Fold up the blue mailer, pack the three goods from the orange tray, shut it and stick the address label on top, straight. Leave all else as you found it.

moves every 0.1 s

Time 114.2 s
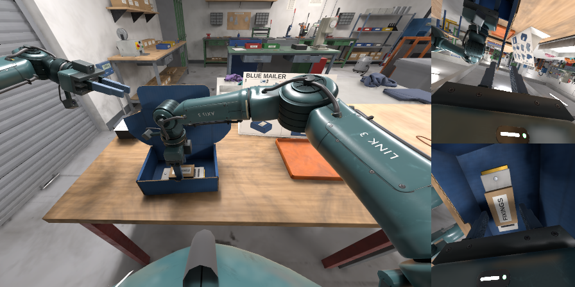C540 R471599330500600500495500600066e542529311 L435540355594534502495507600032e387527279 E496540

R501468500500500500463
R506466500500501502500
R513464500499501505500
R519456500498500507500
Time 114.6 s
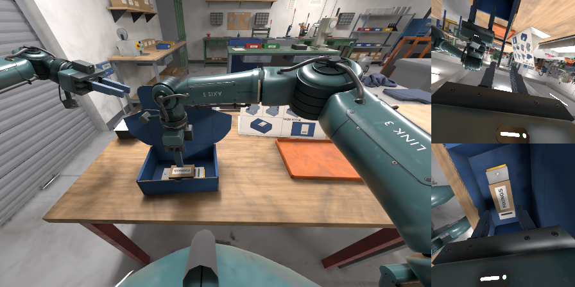C540 R474585330496600500495500600047e548522310 L435540355594534502495507600032e387527279 E496540

R523448499498500509500
R525444499498500509500e540479494
R526443500498500509500e537479491
R527444503497500509500
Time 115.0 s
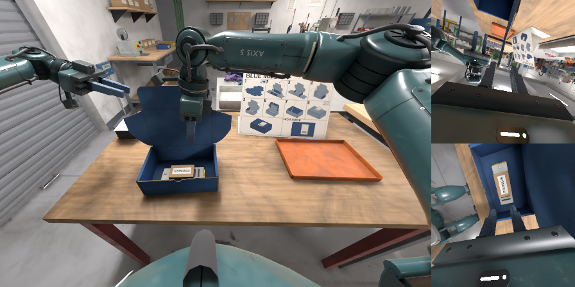C540 R484561330483598497495502600029e565513308 L435540355594534502495507600032e387527279 E496540

R529446506497501509500
R533452512498501509500
R537461519498500509500
R539481531498500509500
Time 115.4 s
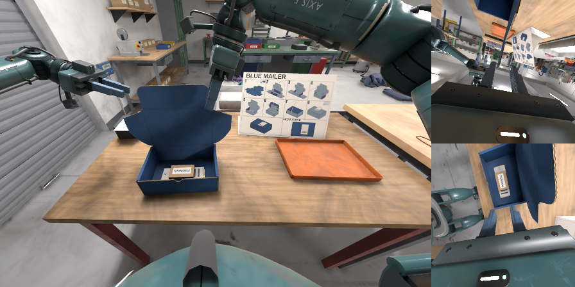C540 R499540335469595494495504600029e579510304 L435540355594534502495507600032e387527280 E496540

R538503540498500509500
R533524543498501509500
R526535540498501509500
R517533531499500507500
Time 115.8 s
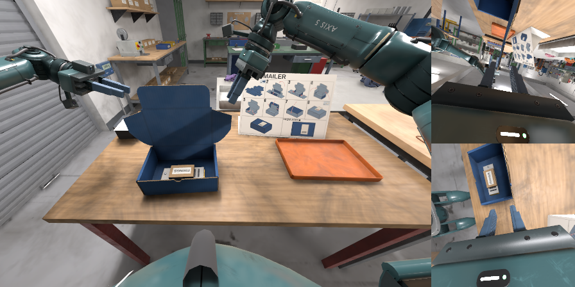C540 R513547352456589491495507600029e586521305 L435540355594534502495507600032e387527279 E496540

R509523520500500505500
R504512510
hold
hold
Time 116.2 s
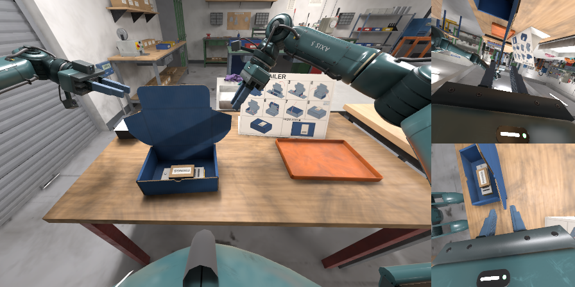C540 R516553358452587491495507600029e587525306 L435540355594534502495507600032e387527279 E496540

R500500500
hold
hold
L512504496503499500500
L524508492505499500500
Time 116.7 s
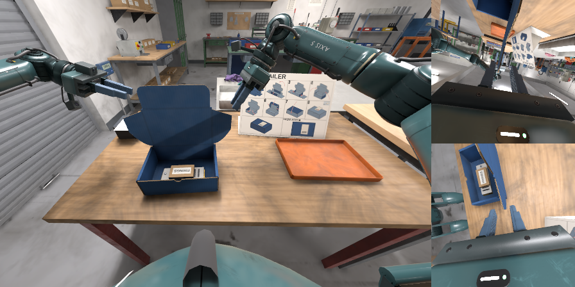C540 R516553358452587491495507600029e587525306 L438542354594534504494504600032e386527278 E496540

L533511494
L536513500
L531512502
L521508501
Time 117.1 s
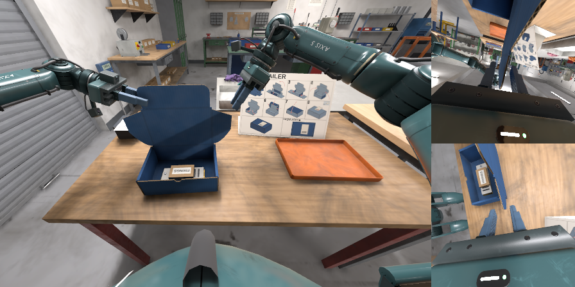C540 R516553358452587491495507600029e587525306 L452546354594534504494503600032e385528277 E496540

L511504500
L504502500501500500495
hold
L499500500500500500495
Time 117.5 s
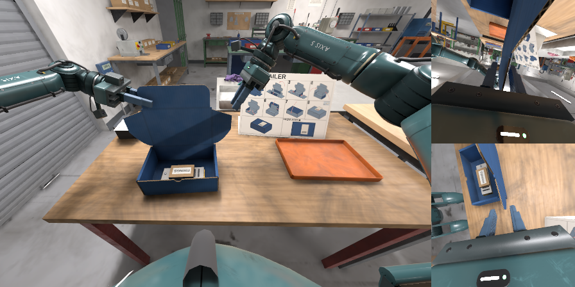C540 R516553358452587491495507600029e587525306 L454547354594534505494502600026e386528278 E496540

L499500500500500500495
hold
L500500500500500500495
hold
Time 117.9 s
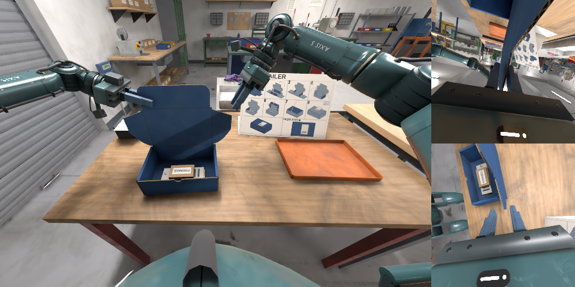C540 R516553358452587491495507600029e587525306 L454547354594534505494502600017e386528278 E496540

L500500500500500500495
hold
L500500500500500500497
hold
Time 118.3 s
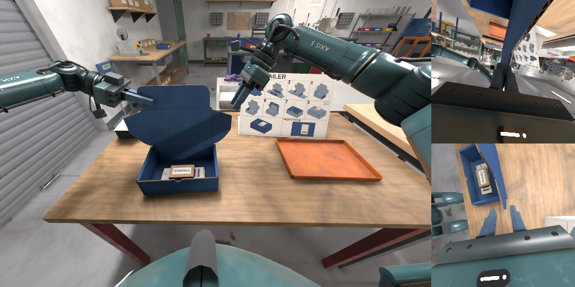C540 R516553358452587491495507600029e587525306 L454547354594534505494502600007e386528278 E496540

L500500500500500500497
hold
hold
L500500499502500500500
L500500494515500501497
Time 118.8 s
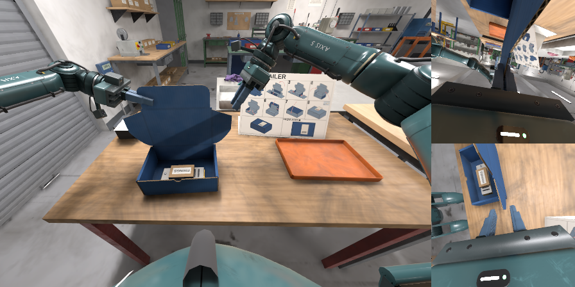C540 R516553358452587491495507600029e587525306 L454547354594534505494501600002e385528278 E496540

L501501489530500502500
L501503485541500502500e476510468
L501505484546500503504
L501507484548500503500
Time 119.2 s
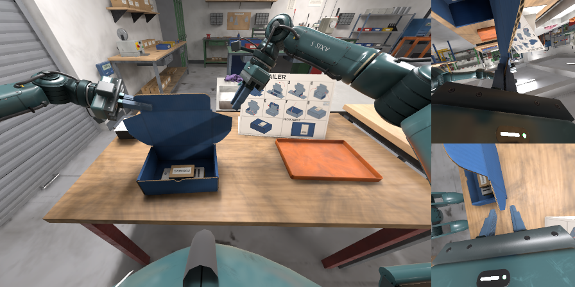C540 R516554358452587491495507600029e587525306 L454548348593529524495448585002e376533265 E496540

L501508486548501503500
L501509488548501503500
L500510491546501502500
L500509495544500502500
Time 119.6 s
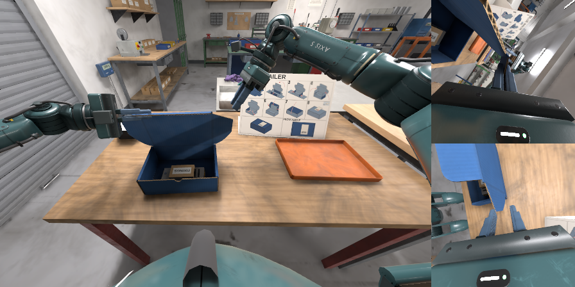C540 R516554358452587491495507600029e587525306 L454552342592511538498405531002e370544254 E496540

L500509499543500502500
L500509501541500503500e503523501
L500508502538500503500e505521505
L500507502532500502500e506520507
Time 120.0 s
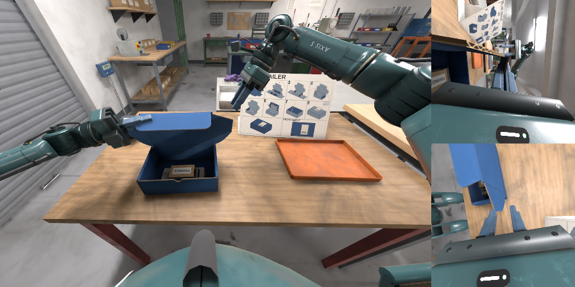C540 R516554358452587491495507600029e587525306 L454555342592490539502404472002e371554253 E496540

L500504502522500501500
L500499503496500500500
L500494504470500499500
L500491505458500498500
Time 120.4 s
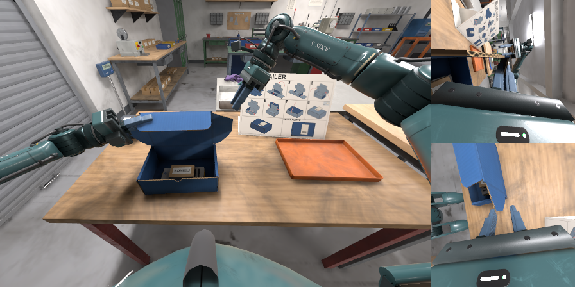C540 R516554358452587491495507600029e587525306 L454555343592491539501403475002e372554254 E496540

L500491507456500498520
L500491509456500498500
L499491512455500497500
L499493510466500498500
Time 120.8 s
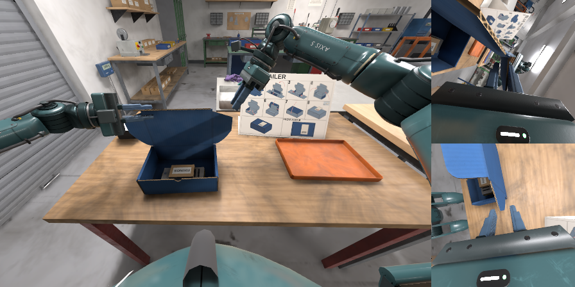C540 R516554358452587491495507600029e587525306 L454551347592514537498409541022e372542259 E496540

L499497504484500499500
L492498497
L479495492e494497485
L470493489e492495479
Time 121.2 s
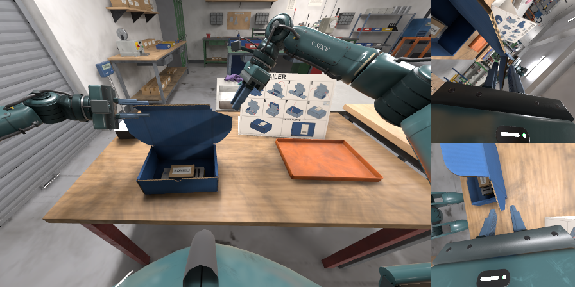C540 R516554358452587491495507600029e587525306 L451550347592518534497415553022e372539258 E496540

L468494488500500500508e493498481
L474496493508508505500
L481499500522519512500
L486501506530527516500
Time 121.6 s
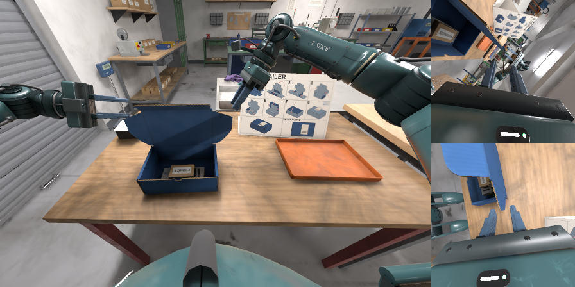C540 R516553358452587491495507600029e587525306 L438547343594522525511409539030e371539256 E496540

L488502507532529517500
L488502506532530517500
L487502506532530518500
L487502506533529518500
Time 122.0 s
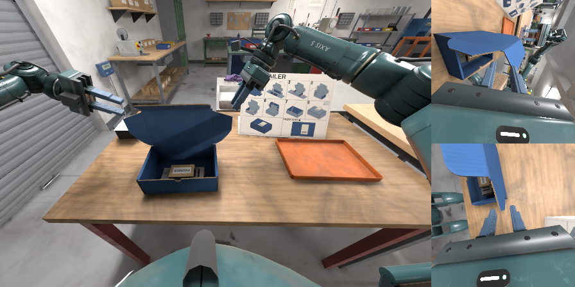C540 R516553358452587491495507600029e587525306 L432548346591541499540410482030e381536273 E496540

L488503506533529518500
L488504506532529518500e521481522
Re500498500 L489505507532529518500
L491507507532529517500
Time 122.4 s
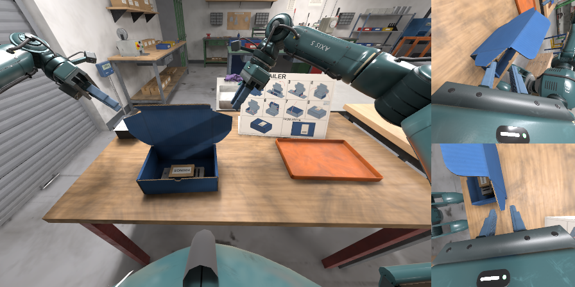C540 R516554358452587491495507600029e587525306 L427550349573567489540445427030e389529282 E496540

L494510507532530517500
R499502499501500500500 L497512506530527516500
R497505496504499500500 L501510504526523514500
R492513495505499500500 L506514502518516510500
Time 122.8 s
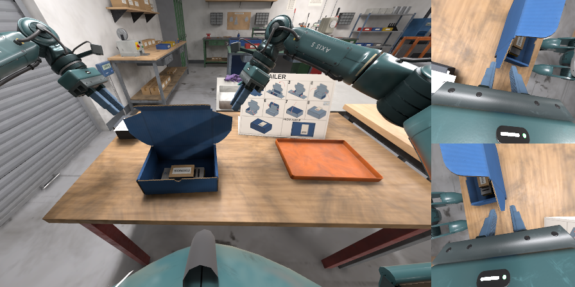C540 R515555357452587493494504600029e589525305 L426555352552586498512491401030e389527281 E496540

R487522497503500500495 L512522501508507504495
R486527499500500500500 L514527501
R486524499500500500495 L513525501500500500495
R490516498500502500500 L510516499500498500495
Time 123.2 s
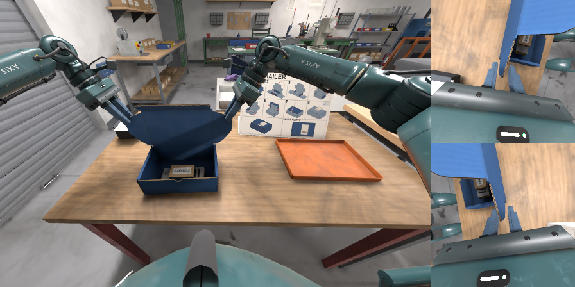C540 R510565356452588495494502600019e588530306 L431565352548588501506498400024e387531280 E496540

R495508497500504501495 L505508498500495500495
R498503494500516500500e513494493 L502502494500483500495
R499500489500532499495e521485487 L503500488500468500495
R497497485500541499500e519477485 L505499485500459501495
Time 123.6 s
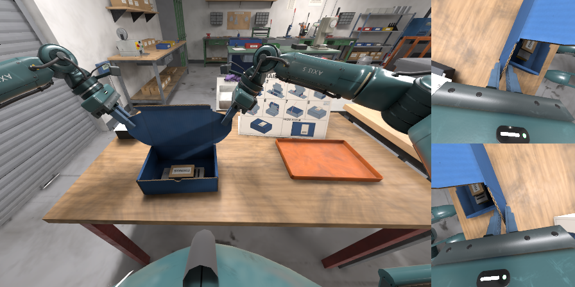C540 R508567353453588508520502598009e593527303 L433567349546588514531498405014e381531273 E496540

R494498485500542499497e508471488 L508499486500458501500
R492499488500542500500e496468492 L510499488500458500497
R490499489500542500497e483471498 L512500489500458500500
R493499492500530500500 L508499493500470500497
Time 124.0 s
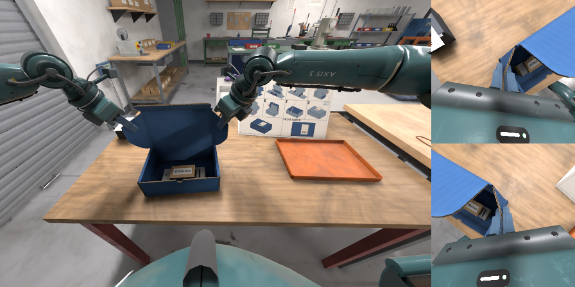C540 R505567348468588534573500568002e592515300 L437567344528588538581499442006e376528264 E496540

R500499499500504501500 L501499500500497500500
R507499506499480501540 L493500506499520499540
R510499511499466502540e517530502 L488499509499534498540
R510495510499467502540e514531503 L488496508499534498540
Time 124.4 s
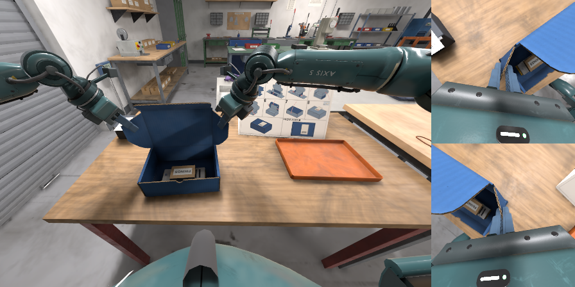C540 R506566349462589526558501581002e594519301 L435566345535588531568499427017e377529265 E496540

R510490505500482502540 L491491503500519499540
R508486500497497504540 L493487498497503498540
R507485497489508507540 L492485496489492494540
R508487498480515510540 L493486498481486489540
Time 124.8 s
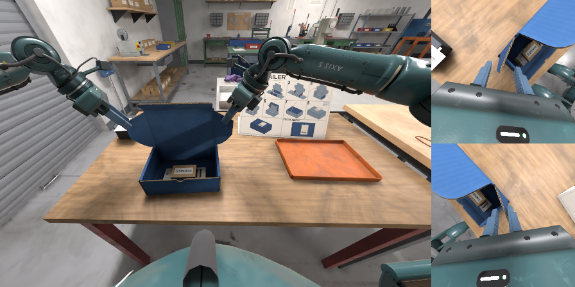C540 R509562350455588517547506588020e597523301 L432562346542588523557494418048e378529268 E496540

R508488499471520513540 L493487498473480484540
R507487499466523515540 L493487497469477481540
R506486499465524515540 L493486499467476480537
R505489502465524515540 L495488502467475481500e508502511
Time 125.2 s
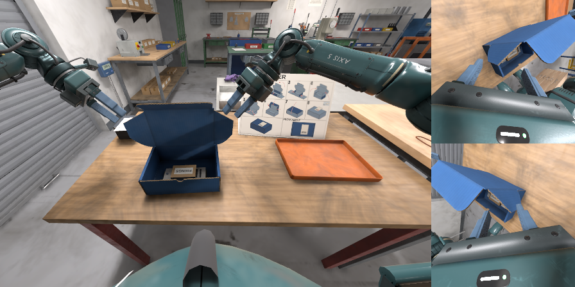C540 R513555349438578493565556551060e599527300 L428555345563578500570443457089e381529273 E496540

R500494507465524516540 L500494506467476481500e509503513
R496499508468522515538 L504499509470478482500
R493502505473518512500 L507502507475481485500
R492502502481513508500 L507503502482487489500
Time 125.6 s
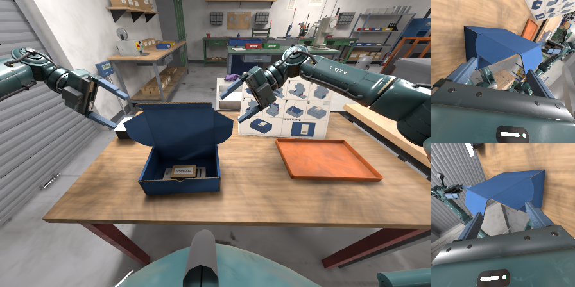C540 R512554352419556483558582496096e600534300 L429554347582557493557419511108e384532277 E496540

R495502500491507504500 L504501500491493495500
R499501500
L500500500500500500500
R500500500500500500500
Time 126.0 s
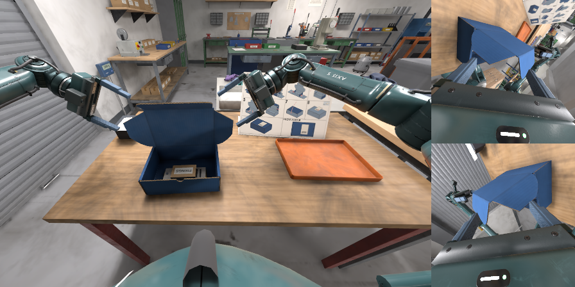C540 R511554352416552484554583486107e600536300 L430554348585552494552417521108e383533276 E496540

hold
hold
R494501494e501496499 L511501498504500500500
R487502489499500500500 L520502495506501500500
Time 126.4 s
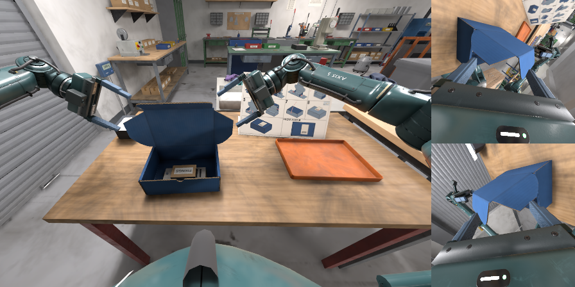C540 R510554351416552484554583485107e601535300 L432554347585552495552417519108e383533275 E496540

R485502488492501500500 L521503492493501500500
R485504491483501499500 L519504491477500499500
R483506494475500499500 L520505494470500498500
R480506495470500499500 L520506497469500498500
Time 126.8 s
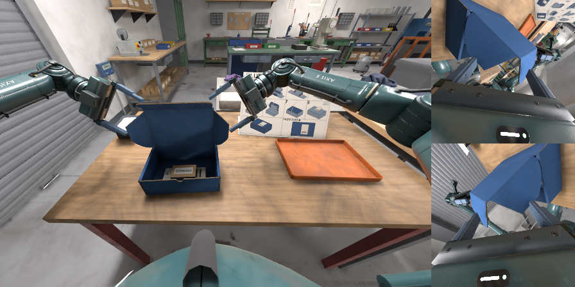C540 R503556347417548473555577466107e596536303 L441556344586548482551424539108e386534280 E496540

R478506498472500499500 L522506501472500498500
R478506502477500499500 L522506505477500498500
R481507508487500500500 L518506510487500499500
R486506512497500500468 L513506513497499500468
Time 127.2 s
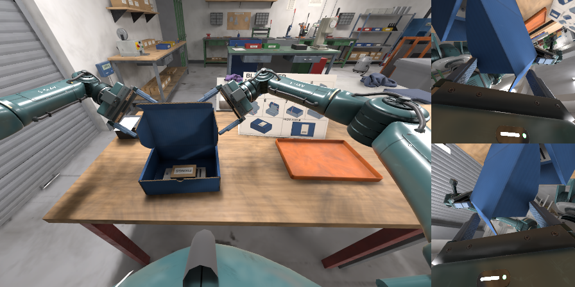C540 R495559348418538458556560444107e583539309 L449559346586538467550440562108e396537289 E496540

R492503508 L507503509
hold
R499500500
hold
